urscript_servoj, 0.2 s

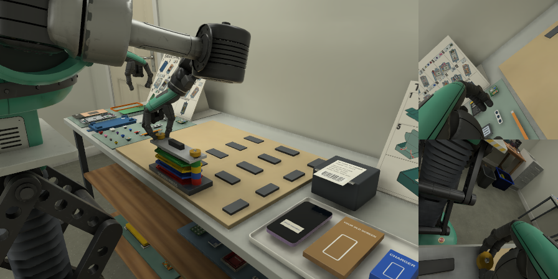R joints 77 17 -93 83 115 -75 -87, 352 58 121, -2 1 -100, -83 56 2, 19, tips 11 28 124, 25 62 125, 6 63 125, -10 42 57, -22 41 51. L joints 72 89 -78 119 64 -52 38, 455 356 210, -1 -1 -100, -100 1 1, 50, tips 15 -14 124, 23 -79 125, 6 -79 125, -10 -41 66, -22 -39 60. Torso joints 332. Base. Camera -77 -699 437, 59 72 -37, 77 -64 -3
servoj([1.3429, 0.2949, -1.6268, 1.4470, 1.9996, -1.3154, -1.5120]) # right
rq_move(204) # right
set_thumb([0.011, 0.028, 0.124]) # right
set_index([0.025, 0.062, 0.125]) # right
set_middle([0.006, 0.063, 0.125]) # right
set_ring([-0.010, 0.042, 0.057]) # right
set_little([-0.022, 0.041, 0.051]) # right
servoj([1.2569, 1.5545, -1.3572, 2.0805, 1.1161, -0.9076, 0.6716]) # left
rq_move(122) # left
set_thumb([0.015, -0.014, 0.124]) # left
set_index([0.023, -0.079, 0.125]) # left
set_middle([0.006, -0.079, 0.125]) # left
set_ring([-0.010, -0.041, 0.066]) # left
set_little([-0.022, -0.039, 0.060]) # left
set_torso([0.332])
set_base([0.000, 0.000, 0.0000])

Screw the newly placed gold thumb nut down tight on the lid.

servoj([1.3538, 0.3372, -1.6474, 1.5014, 1.9973, -1.2153, -1.3995]) # right
rq_move(243) # right
set_thumb([0.022, 0.060, 0.111]) # right
set_index([0.021, 0.047, 0.120]) # right
set_middle([0.006, 0.046, 0.118]) # right
set_ring([-0.010, 0.043, 0.056]) # right
set_little([-0.021, 0.041, 0.051]) # right
servoj([1.2572, 1.5542, -1.3568, 2.0779, 1.1188, -0.9069, 0.6685]) # left
rq_move(123) # left
set_base([0.000, 0.000, 0.0001])
